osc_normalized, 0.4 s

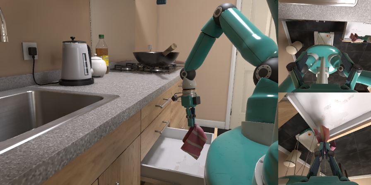R 317 -444 753, -14 12 -98, -46 -89 -4, 2. L 371 -8 1215, 0 0 -100, 0 -100 0, 96. Camera 206 532 1103, 35 -91 -21, -93 -36 0

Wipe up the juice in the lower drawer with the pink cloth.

[0.002, 0.180, 0.053, -0.002, 0.026, -0.057, 1.00, 0.000, 0.000, 0.000, 0.000, 0.000, 0.000, -1.00]
